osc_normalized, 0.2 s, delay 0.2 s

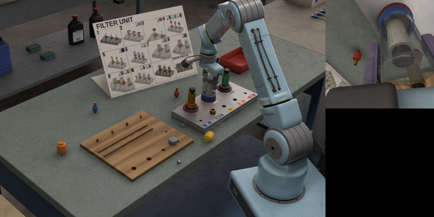R 117 -525 951, 0 0 -100, -25 97 0, 51. Base. Camera 802 1040 1918, -26 -80 -55, -96 29 4

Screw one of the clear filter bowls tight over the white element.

[-0.056, 0.029, -0.001, 0.005, -0.004, -0.657, -0.21, 0.000, 0.000, 0.000]
